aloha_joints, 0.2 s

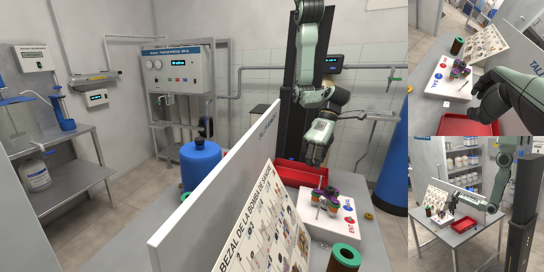R joints -23 5 101 -25 -81 45, 576 133 161, -3 2 -100, 92 -40 -3, 32, tips 19 31 149, 31 82 150, 8 82 149, -13 48 79. Torso joints 823. Base. Camera 1381 85 576, -80 -46 -38, -47 88 -5
[-0.397, 0.094, 1.758, -0.430, -1.412, 0.784, 0.28, 0.019, 0.031, 0.149, 0.031, 0.082, 0.150, 0.008, 0.082, 0.149, -0.013, 0.048, 0.079, 0.823, 0.000, 0.000, 0.000]

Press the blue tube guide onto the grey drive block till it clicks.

[-0.427, 0.056, 1.772, -0.495, -1.491, 0.959, 0.28, 0.019, 0.031, 0.149, 0.031, 0.081, 0.150, 0.008, 0.082, 0.149, -0.013, 0.048, 0.079, 0.823, 0.000, 0.000, 0.000]
